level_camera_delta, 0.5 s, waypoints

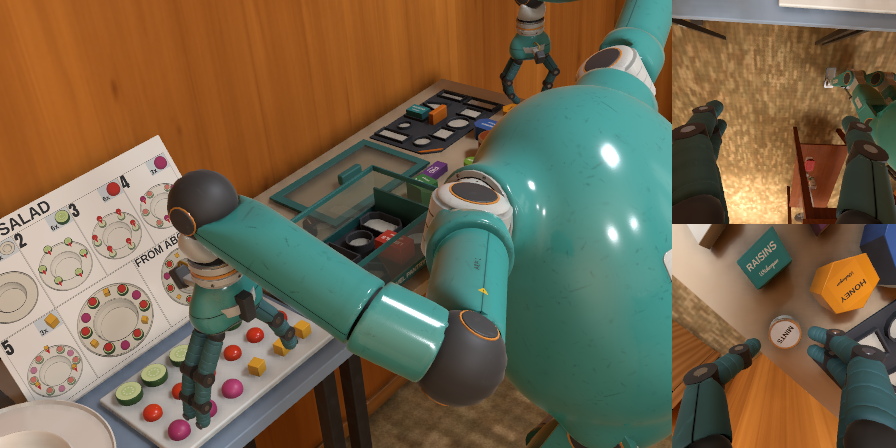R 329 911 1839, 0 100 1, -99 0 -16, 52, tips 0 -35 145, 12 34 147, -12 34 147. L -190 706 777, 1 100 0, 67 0 74, 126, tips 0 75 145, 12 -74 147, -12 -74 147. Base. Camera 960, -6 55 83, 99 12 0

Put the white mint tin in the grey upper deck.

R499520498499500500499t500502500i500498500m500498500 L500500500 B500500500
